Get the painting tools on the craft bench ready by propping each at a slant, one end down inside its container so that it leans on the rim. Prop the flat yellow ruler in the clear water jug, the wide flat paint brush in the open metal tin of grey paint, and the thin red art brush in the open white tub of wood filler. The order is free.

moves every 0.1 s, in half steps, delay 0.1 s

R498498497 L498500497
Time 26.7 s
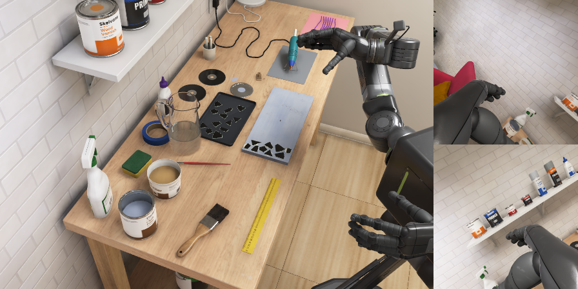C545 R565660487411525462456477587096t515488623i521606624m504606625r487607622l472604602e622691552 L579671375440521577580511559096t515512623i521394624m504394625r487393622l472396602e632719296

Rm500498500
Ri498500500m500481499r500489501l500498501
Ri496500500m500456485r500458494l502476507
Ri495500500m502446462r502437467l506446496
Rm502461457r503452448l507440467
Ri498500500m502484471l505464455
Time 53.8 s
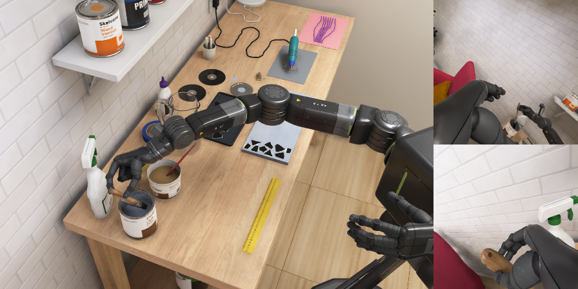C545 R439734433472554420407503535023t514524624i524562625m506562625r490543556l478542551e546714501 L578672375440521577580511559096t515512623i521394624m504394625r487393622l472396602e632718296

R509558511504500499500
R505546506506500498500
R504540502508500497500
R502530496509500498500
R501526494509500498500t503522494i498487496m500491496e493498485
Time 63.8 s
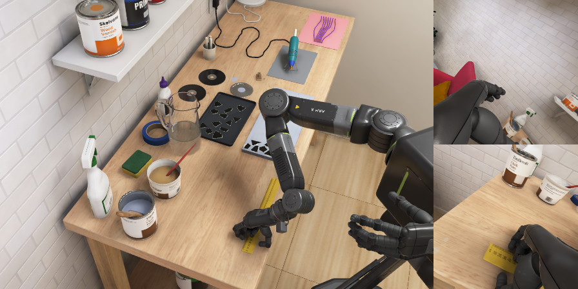C545 R531795432490596476408500538027t516518607i516576608m506544574r490540566l479539560e549724508 L579672374440521577580511559096t515512623i521394624m504394625r487393622l472396602e632718296

Ri500495500
Ri500495500
Ri500495500
Rt499497500i500495500
Ri500495500
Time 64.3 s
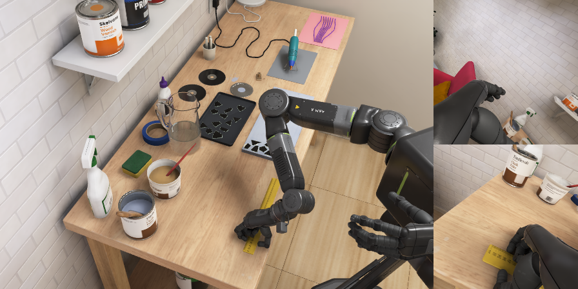C545 R531795432490596476408500538019t517521606i517567608m506544574r490540566l479539560e549724508 L579672374440521577580511559096t515512623i521394624m504394625r487393622l472396602e632718296

Ri500495500
Rt499500501i500499500
Rt500505499i501496498m500500498r500500498l500500498
Rt500510498i501493496m500500497r500500497
R500500500t500510497i502490495m500500497r500500497l501500497
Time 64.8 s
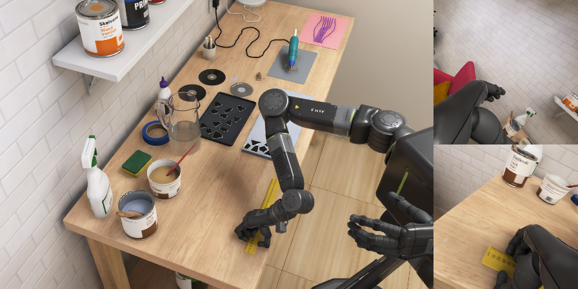C545 R531795432490596476408500538019t517521606i518566608m506544573r490540565l479539558e549724508 L579672374440521577580511559096t515512623i521394624m504394625r487393622l472396602e632718296

R498486501t500511497i502487495m500500497r500500497
R497468502t500510497i502486494m500500497r500500497l501501498
R494444502498500501500t500508497i502488495m500500497r500500497l501500498
R492426503497500502500t500504497i502492497m500500497r500500497l500500498
R485408507495500504500t499503497i501493497m500500497l500500498
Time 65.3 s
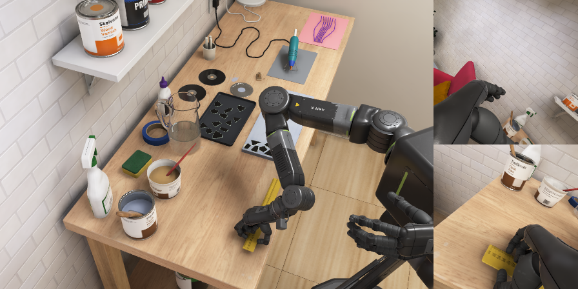C545 R530787433490596475408500538018t517522608i517566608m506544568r490540560l479540555e550719511 L578672374440521577580511559096t515512623i521394624m504394625r487393622l472396602e632718296

R479396512492500503500m500500497r500501497l500500498e520452538
R470392516487500506500m500500497l500501498e528452549 Le494504502
R468396520481500508500
R469408525473500511500m500501498r499501499l500501499
R471416528466500514500
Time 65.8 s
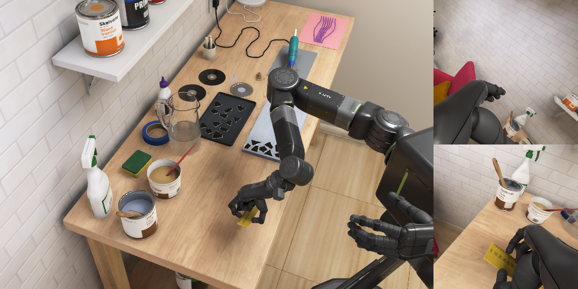C545 R523762436485592465408500539018t517522607i517567609m506544564r490541557l479541552e558710523 L579672374440521577580511559096t515512623i521394624m504394625r487393622l472396602e632719296

R475424533463500514500t499504498i502492497r499502499l500501499
R476428537461500515500t499503498
R479432542462500517500i501492497
R485438545464500516500
R492444552464500516500
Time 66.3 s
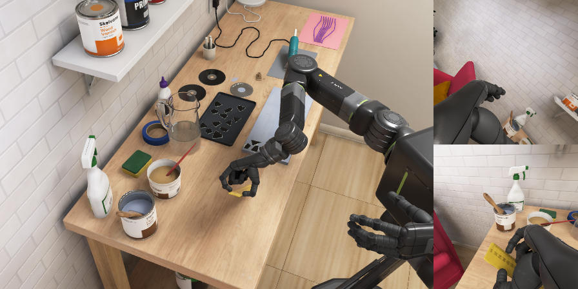C545 R516743444474574438408500539018t517523607i517567609m506545563r490543556l478542551e577713541 L579672375440521577580511559096t515512623i521394624m504394625r487393622l472396602e632719296

R497448558461500515500
R508452565461500515500t499504497
R516452572463500514500
R525450577464500516500t499503498e630526535
R529446576466500514500e624528525
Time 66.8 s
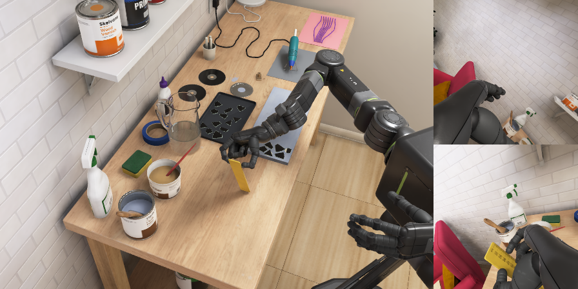C545 R517730460466546418408500539018t517523607i517567609m506545563r490543556l478542551e605718553 L579672375440521577580511559096t515512623i521394624m504394625r487393622l472396602e632719296

R524442553475500510500
R513442526487500506500
R501460504i502491496
Ri502492496
hold
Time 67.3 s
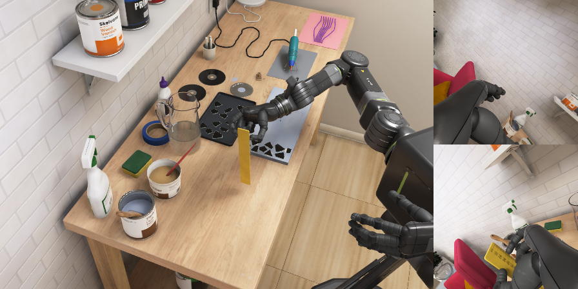C545 R522717469463531412408500539018t517523607i517567609m506545563r490543556l478542551e617719555 L579671375440521577580512559096t515512623i521394624m504394625r487393622l472396602e632719296

hold
hold
hold
hold
R499500496
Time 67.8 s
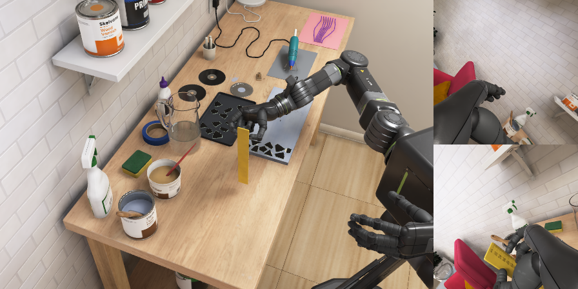C545 R521718469463531412408500539018t517523607i518567609m506545563r490543556l478542551e616719555 L579671375440521577580512559096t515512623i521394624m504394625r487393622l472396602e632719296

hold
hold
hold
R499470498501500502500
R498440501502502506500
